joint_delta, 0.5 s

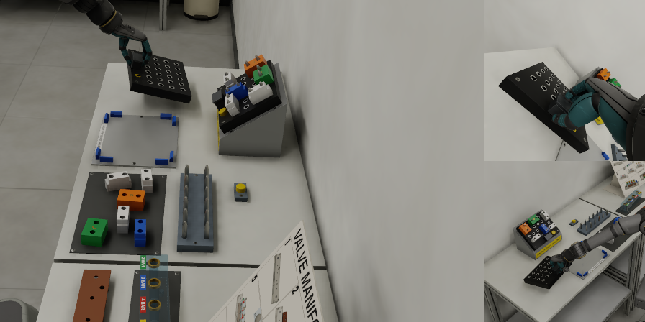R joints -36 29 -2 90 -46 37 74, 552 245 112, 9 -1 -100, 98 -15 9, 20, tips 11 22 104, 16 54 106, 3 55 106. Torso joints 525. Base. Camera 266 -1367 880, 30 78 -55, 95 -30 8

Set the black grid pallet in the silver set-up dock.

R516346455697451442533485t504524491i500481493m501490495
